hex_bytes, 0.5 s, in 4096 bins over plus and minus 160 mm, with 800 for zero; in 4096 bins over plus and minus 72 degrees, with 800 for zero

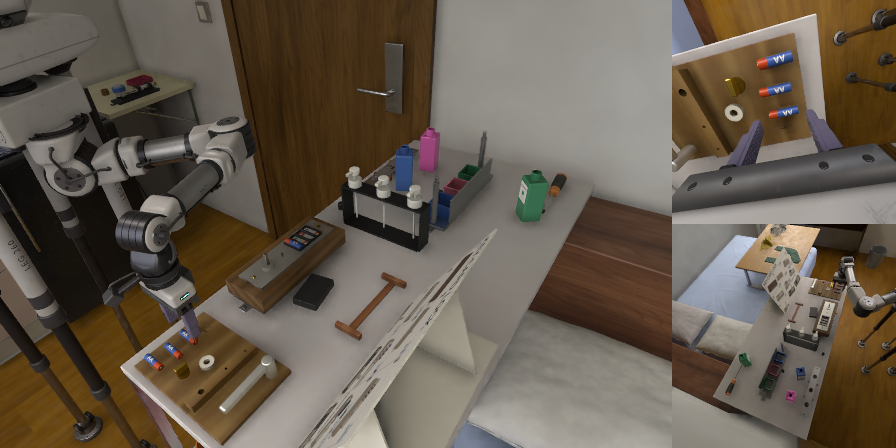R -343 631 571, 0 100 1, -79 0 61, 60. Base. Camera 679, -4 59 81, 100 7 0

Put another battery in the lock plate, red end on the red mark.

8098028398078067FD744800800800
